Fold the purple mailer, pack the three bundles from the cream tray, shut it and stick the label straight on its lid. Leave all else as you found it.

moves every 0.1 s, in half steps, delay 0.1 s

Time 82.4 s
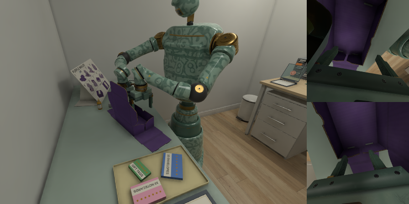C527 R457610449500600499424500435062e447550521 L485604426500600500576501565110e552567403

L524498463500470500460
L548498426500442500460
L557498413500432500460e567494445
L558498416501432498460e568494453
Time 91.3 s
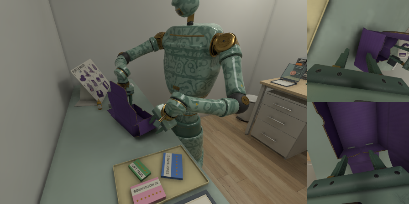C527 R458610449500600499424500435062e447550521 L500608395457581539448442563049e594575391

L465520539507500507500
L470520535507500507500
L473506535503500502500e478516521
L469496537493500495500
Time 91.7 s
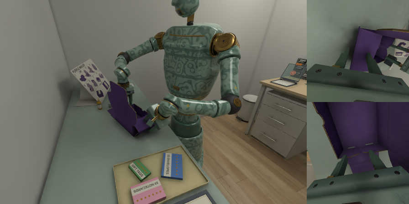C527 R458610449500600499424500435062e447550521 L492611403454578542451438561049e588579395

L465494542483500486500
L468498538475500477500
L477506528467500471500
L487512515462498478500
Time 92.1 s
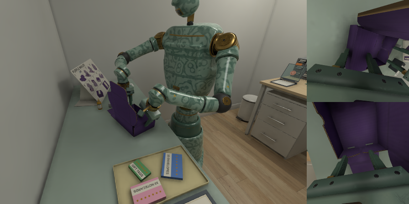C527 R458610449500600499424500435062e447550521 L486610411464589530443454569050e578578397

L494516505461496492500
L500518500462494502500
L501518498462494505500
L501514498470494503500
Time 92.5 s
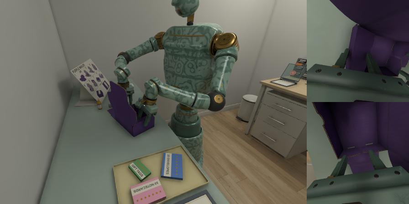C527 R458610449500600499424500435062e447550521 L485614412468595500438479576049e572577398

hold
L500502500497500500500
hold
hold
hold
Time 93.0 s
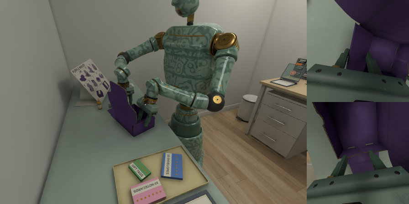C527 R458610449500600499424500435062e447550521 L485615412467594491437486577050e572578400

L495514487483498507500
L491526471467498516500
L491532461461498516500
L490526466462498515500
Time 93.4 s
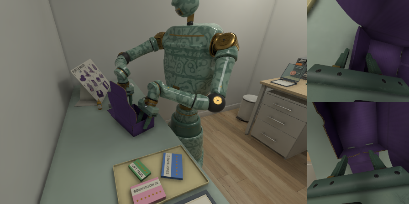C527 R458610449500600499424500435062e447550521 L483618409460589476437493578050e574580401

L492514480476498510500
hold
hold
L503502492492500494460
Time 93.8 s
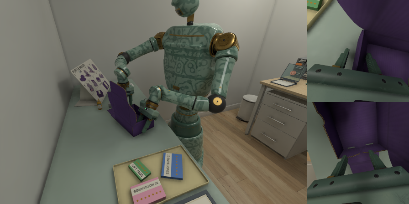C527 R458610449500600499424500435062e447550521 L482621406455582464437499578050e575581402

L504502491484500488460
L505504486480498486470
L503508495485498487500
L501506498490498490500
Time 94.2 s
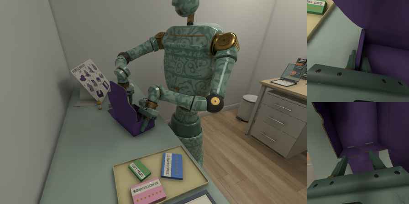C527 R458610449500600499424500435062e447550521 L483621404460581457438510577012e573582403

hold
hold
hold
hold
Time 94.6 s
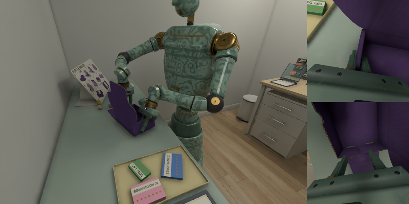C527 R458610450500600499424500435062e447550521 L483620404460581458438509578011e573581403

hold
L501512498487496488509
L501514498485496487500
L498516499489498492509
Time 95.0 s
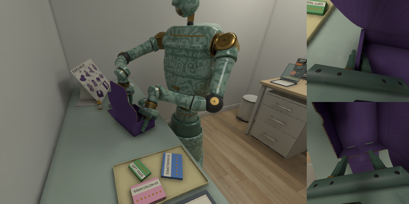C527 R458610449500600499424500435062e447550521 L483621404462581455438514577015e573582404

L497518500492498494509
L499516502495498497509
L498516503497498498509
L498508503
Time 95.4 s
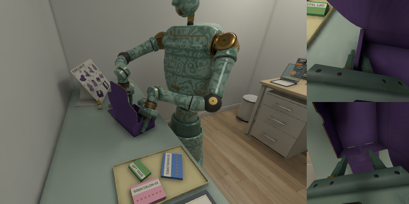C527 R458610449500600499424500435062e447550521 L483622404464581453438517577018e571582405

L496500502497498498509
L496498502
hold
hold
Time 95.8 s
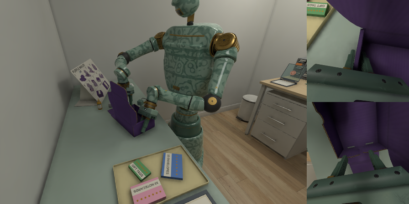C527 R458610449500600499424500435062e447550521 L483622404465581453438518576019e571582405

hold
L497498505502498501490
L494498505503498502500
L497500505500500503491
L498506503496498499493
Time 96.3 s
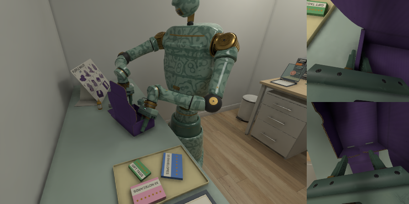C527 R458610450500600499424500435062e447550521 L483621404462581456438513577014e572582405

L498506503493498495493
L498506503493498495493
hold
hold
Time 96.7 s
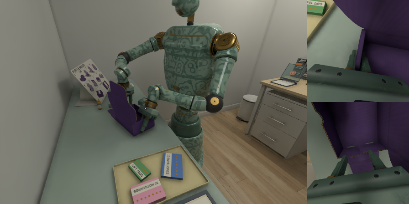C527 R457610450500600500424500435062e447550521 L483621404460582458438510578012e573582404

L500514500487498491509
L501522498485498490500
L501526498485496490500
L499524502492496494509
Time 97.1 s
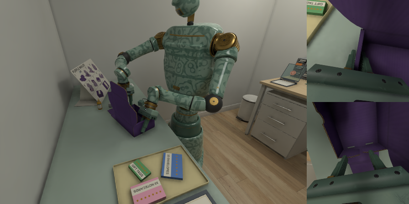C527 R458610449500600499424500435062e447550521 L483622404462581455438514577016e572582405

L499528502
L499528502495498497509
L499528502
L496524502496500499509
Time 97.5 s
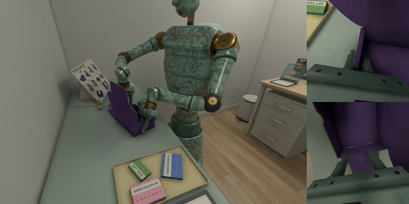C527 R458610449500600499424500435062e447550521 L483623404464581454438517577019e571582406

hold
hold
L496524502
L496526502
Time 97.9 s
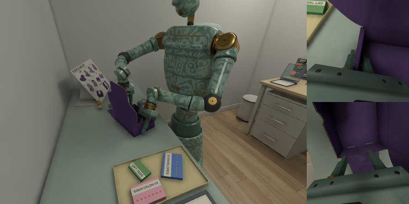C527 R458610449500600499424500435062e447550521 L483623404465581454438517577020e571582406

L496528502
L496528502496498502509
hold
hold
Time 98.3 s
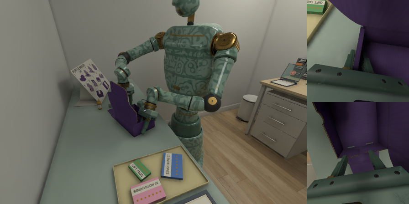C527 R458610449500600499424500435062e447550521 L483624404465582454438517577020e571582406

hold
hold
L496508502499498504522e502500497
L495490504503498510500e507496490
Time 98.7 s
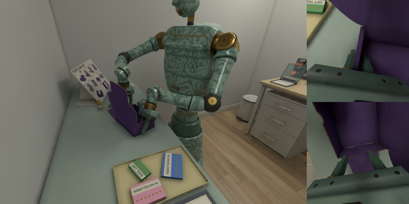C527 R458610450500600499424500435062e447550521 L484623404465582454438517577033e571582406

L491480506508500513500
L494470501510498514500
L497480500507498510500
hold
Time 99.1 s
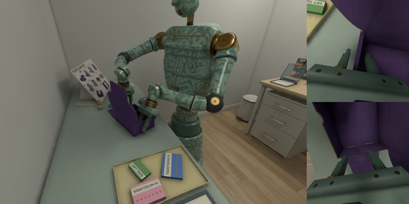C527 R458610450500600499424500435062e447550521 L483619405459582460437506577042e573582403

hold
hold
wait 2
L500502500
hold
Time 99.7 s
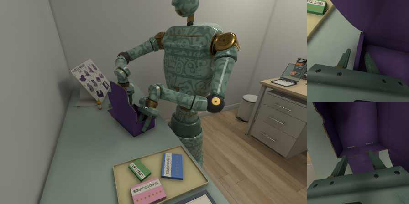C527 R458610450500600499424500435062e447550521 L483619405458582460436505577042e574581403

L501502498
hold
hold
hold
R493478510500512500500 L500508500505502503460
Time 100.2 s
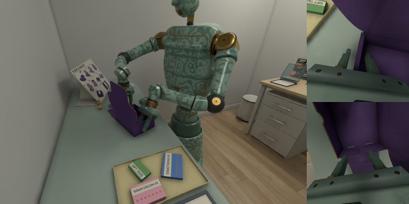C527 R458610450500600499424500435062e447550521 L483619404458582460436505577042e574582403

R486448517500526500500 L500514500510502507460
R477452528499542502500 L500508500507500505467
R472480542500558503500 L504502498
R471498541499564502500 L506502495
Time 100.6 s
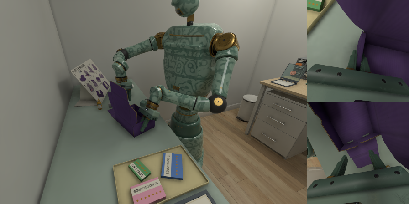C527 R454603455500600499410499457063e444545525 L483620404455582464437500578009e576581402

R474506533499564502500 L511502488
R475514529500562503500 L513502485500500500500
R474520526498562506500 L513502485
R471524526497564508500 L512502487
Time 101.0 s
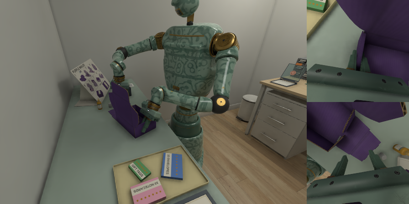C527 R448605462497600499400497505063e443543533 L485620402455582464437499578009e578581400

R470526525495564507500 L512502487
R471524523495562507500 L513502485
R471524523497562508500 L513502485
R470526525497564508500 L512502487
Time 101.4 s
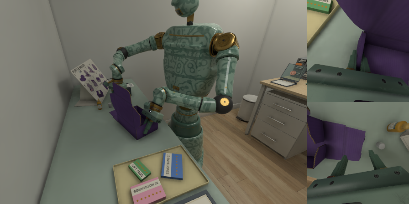C527 R441610468491600499415493552063e443544539 L487620399455582464437499578009e581580399

R474524523497558508500 L510502485
R485514514498534503500
R497504505499512502500
L503502500
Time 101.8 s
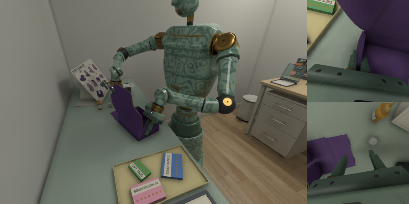C527 R437615471488599501438492578063e443545541 L489620397455582464437499578009e584580397

R500498500
hold
hold
hold
R502498501
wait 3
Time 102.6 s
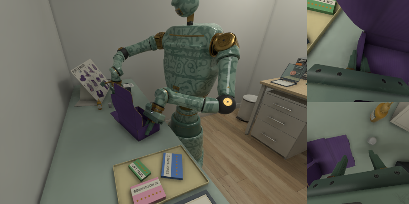C527 R437614472487599501438491578063e443545542 L489620397455582464437500578009e584580397

R500500500500500500460
R500500500500500500460
R501498498500500500460
R503498500500500500468
hold
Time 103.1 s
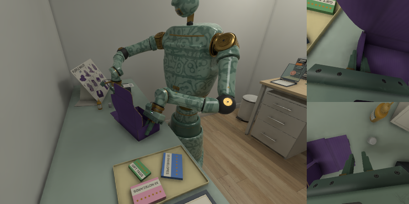C527 R437614471487599501438491578023e443545541 L489620397455582464437500578009e584580397

hold
hold
R500500500
R500522500502500501500
R502560501505500503500
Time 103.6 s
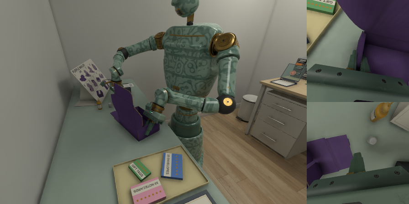C527 R437615472487599501438491578000e443545542 L489620397455582464437500578009e584580397

R502568504505500503500
R502546501
R501520498
R505506496
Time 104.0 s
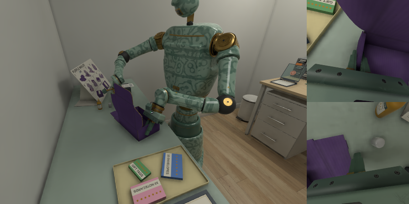C527 R437627472485599504438488578000e445551539 L489620397455582464437500578009e584580397

R507500490
R514500483
R512500484
R507500490
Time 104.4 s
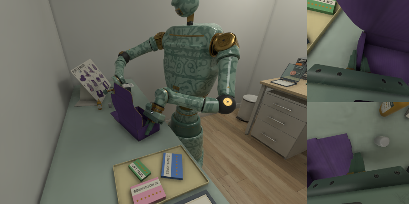C527 R439627470485599504438488577000e445551537 L489620397455582464437500578009e584580397

hold
hold
R501490498
R502478497
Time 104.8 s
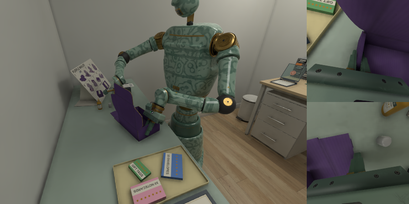C527 R439626469485599504438488578000e445551536 L489620397455582464437500578009e584580397

R503470495
R507468493
R512464487493500495500
R517464480487500488500
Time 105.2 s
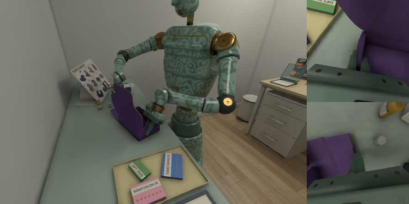C527 R440620468485599504438488578000e444549536 L489620396455582464437500578009e584580397

R524466473478500482500
R528472468474498479500
R527484470472498477500
R525500471474500479500
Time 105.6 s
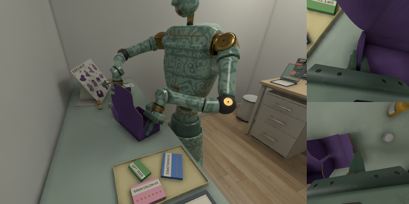C527 R444613463498599487437509577000e444547540 L490620396455582463437500577009e584580397

R527508470480500483500
R529510467487500488500
R531512463
R530514465497500498500
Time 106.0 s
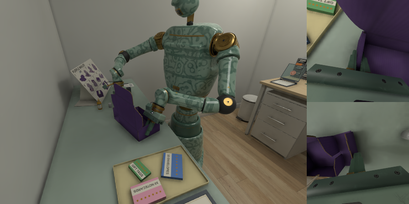C527 R450615456508596475439525575000e445550542 L489620396455582463437500578009e584580397

R524518470
R516520482502500501500
R497522505511500508500
R477526528520500517500
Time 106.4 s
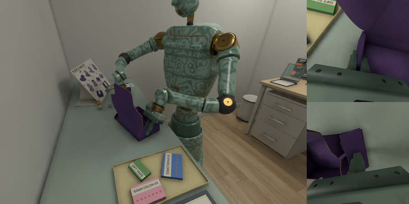C527 R454618451508597476439524576000e446554536 L489620396455582464437500578009e584580397

R472528536525500520500
R474530533526500521500
R483528520523500519500
R494520505517500514500
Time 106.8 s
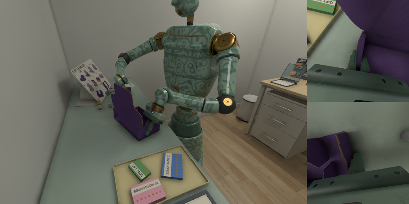C527 R448625458494600494437501578000e446553532 L489620397455582464437500578009e584580397

hold
R502500497
R506500492
R510498490
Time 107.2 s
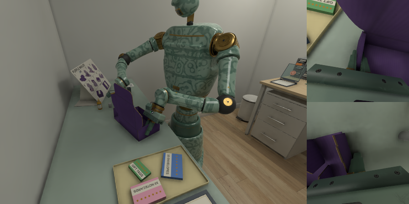C527 R448627458489599500437493578000e447554527 L489620397455582464437500578009e584580397

R509498491
hold
hold
R500490500
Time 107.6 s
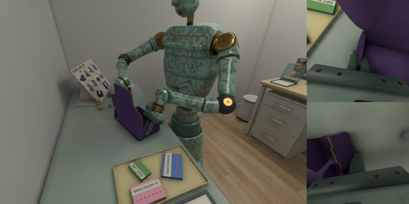C527 R449627456489599500437493578000e448554526 L489620397455582464437500578009e584580397

R501480498
R502472497497500498500
R505470493492500494500
R510468490485500487500
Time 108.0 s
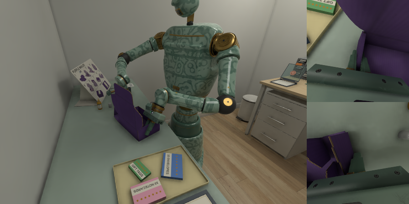C527 R450622456490600498437496578000e447552527 L489620396455582464437500578009e584580397

R513466485478500482500
R518466478474500479500
R521468474470500476500
R527474470469500475500
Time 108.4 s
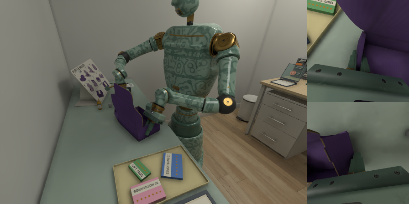C527 R452614452504598480438518577000e445551533 L489620396455582463437500578009e584580397

R530480465470500476500
R532488462478500482500
R530496465487500488500
R510496490488500489500
